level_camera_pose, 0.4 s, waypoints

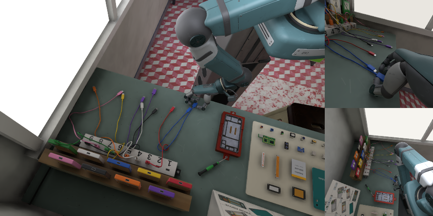R 195 800 409, -26 86 -43, -92 -8 39, 13, tips 17 27 106, 17 67 108, 6 43 74. Base. Camera 1599, 7 89 45, 100 -7 0
R549700352474586457408492539013t500500500i500500500m500500500 B500500500

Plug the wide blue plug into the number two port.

R549701352474587458408491539009t501504501i501495500m500501499
